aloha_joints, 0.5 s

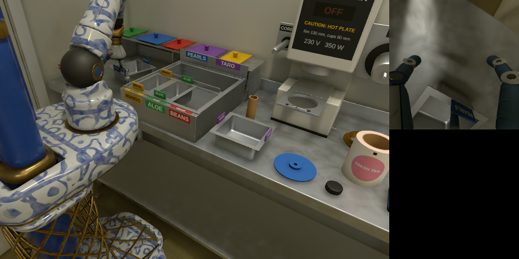R joints -12 41 33 102 -23 50 -31, 410 285 918, -11 0 -99, 7 100 -1, 135, tips 0 -76 147, 65 38 147, -64 38 147. Torso joints 575. Base. Camera -368 -646 1425, 70 44 -56, 56 -83 5
[-0.212, 0.721, 0.583, 1.772, -0.395, 0.868, -0.536, 0.95, 0.000, -0.076, 0.147, 0.065, 0.038, 0.147, -0.064, 0.038, 0.147, 0.575, 0.000, 0.000, 0.000]

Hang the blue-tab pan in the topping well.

[-0.192, 0.685, 0.607, 1.695, -0.358, 0.984, -0.571, 0.95, 0.000, -0.075, 0.146, 0.066, 0.038, 0.147, -0.065, 0.038, 0.147, 0.575, 0.000, 0.000, 0.000]
